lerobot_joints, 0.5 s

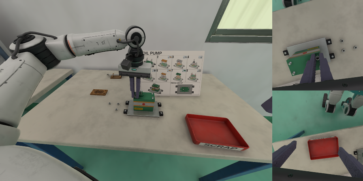R joints 145 47 -116 96 -52 103 -135, 400 -259 273, 0 1 -100, 0 100 1, 128. L joints 107 39 -93 97 -76 96 -109, 468 179 123, 0 0 -100, -23 97 0, 12. Torso joints 297. Base. Head 24 38. Camera 149 35 429, 72 32 -62, 40 -92 0
{"right_j1.pos": 145.5, "right_j2.pos": 46.8, "right_j3.pos": -116.3, "right_j4.pos": 96.2, "right_j5.pos": -52.1, "right_j6.pos": 102.8, "right_j7.pos": -134.9, "right_grip.pos": 100, "left_j1.pos": 107.2, "left_j2.pos": 39.1, "left_j3.pos": -93.2, "left_j4.pos": 96.7, "left_j5.pos": -76.1, "left_j6.pos": 95.9, "left_j7.pos": -108.8, "left_grip.pos": 9, "t1.pos": 297.5, "forward.pos": 0.0, "left.pos": 0.0, "turn_left.pos": 0.0, "pan.pos": 23.7, "tilt.pos": 38.3}

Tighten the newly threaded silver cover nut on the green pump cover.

{"right_j1.pos": 145.4, "right_j2.pos": 46.9, "right_j3.pos": -116.3, "right_j4.pos": 96.4, "right_j5.pos": -52.2, "right_j6.pos": 102.7, "right_j7.pos": -134.8, "right_grip.pos": 100, "left_j1.pos": 106.1, "left_j2.pos": 39.2, "left_j3.pos": -91.9, "left_j4.pos": 96.7, "left_j5.pos": -76.7, "left_j6.pos": 96.4, "left_j7.pos": -137.7, "left_grip.pos": 21, "t1.pos": 298.4, "forward.pos": 0.0, "left.pos": 0.0, "turn_left.pos": 0.0, "pan.pos": 23.6, "tilt.pos": 38.2}
